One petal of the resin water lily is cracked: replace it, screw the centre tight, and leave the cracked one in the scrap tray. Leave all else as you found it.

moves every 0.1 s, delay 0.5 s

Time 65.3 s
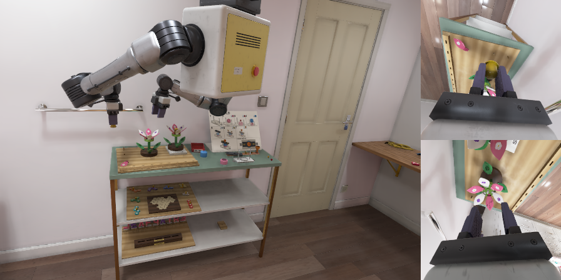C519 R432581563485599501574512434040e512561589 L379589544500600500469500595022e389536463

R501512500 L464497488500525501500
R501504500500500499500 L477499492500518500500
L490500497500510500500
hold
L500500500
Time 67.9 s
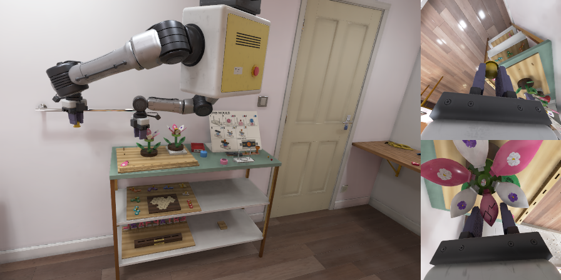C519 R416609556500600500574500433036e495561575 L348587528500600500541500591022e384527456

R500500500500500500497
hold
hold
hold
hold
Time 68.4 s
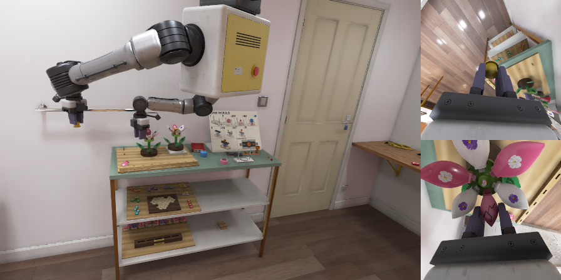C519 R416609556500600500574500433029e495561575 L348587528500600500541500591022e384527456

R501496500
R501493500
R500491500
R499492500
R500490500
R500489500
R500488500
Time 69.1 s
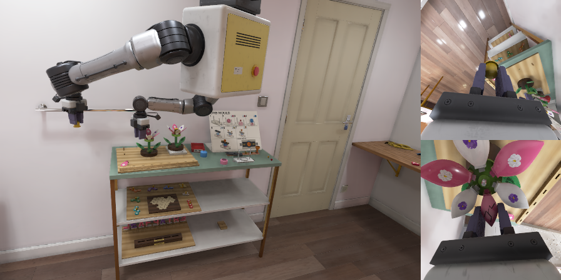C519 R416608556500600500574500433027e495561575 L348587528500600500541500591022e384527456

R500489500
R500493500
hold
hold
hold
